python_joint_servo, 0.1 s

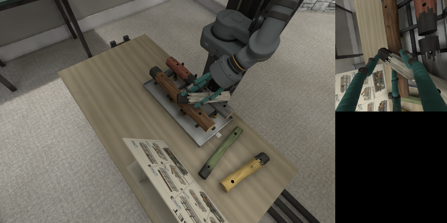R joints -93 71 16 135 -83 35 -38, 425 156 160, 46 -33 -83, -82 -51 -25, 70. Torso joints 746. Base. Camera 771 395 714, -34 -38 -86, -78 63 4
arm.servo_j([-1.619, 1.231, 0.276, 2.361, -1.446, 0.604, -0.660])
arm.gripper.move(0.070)
torso.move(0.746)
base.move(0.000, 0.000, 0.000)

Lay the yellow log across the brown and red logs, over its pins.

arm.servo_j([-1.612, 1.224, 0.271, 2.362, -1.430, 0.602, -0.677])
